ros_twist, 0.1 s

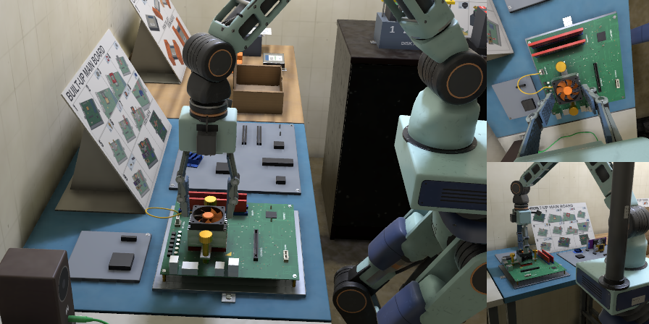R 479 251 109, 0 1 -100, -100 -7 0, 66. Base. Camera 344 1208 727, 7 -88 -48, -100 -9 3

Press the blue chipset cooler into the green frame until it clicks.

twist: {linear: {x: 0.034, y: -0.125, z: 0.050}, angular: {x: 0.00, y: -0.01, z: -0.09}}
gripper: {position: 0.052}
cmd_vel: {linear: {x: 0.000, y: 0.000}, angular: {z: 0.00}}
